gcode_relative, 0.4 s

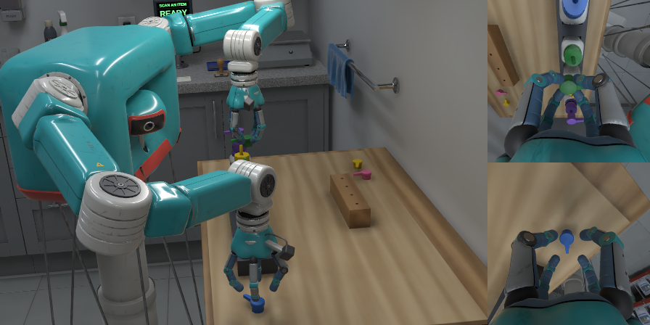R 395 -260 70, 1 -1 -100, -99 -14 0, 48, tips 0 -31 123, 31 0 123, 0 31 123, -30 0 123. L 310 96 233, 0 0 -100, -46 -89 0, 21, tips 0 17 122, 17 0 122, 0 -18 122, -17 0 123. Base. Camera 609 -1228 730, -21 90 -38, 98 21 -5

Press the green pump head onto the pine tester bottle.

T1 G91 G1 X1.0 Y0.6 Z-1.3 A0.0 B0.0 C0.0 S47.9
T2 G91 G1 X-2.8 Y-12.4 Z1.8 A0.0 B0.0 C0.0 S6.5
T2 M100 (middle) 0.0 1.1 -0.2
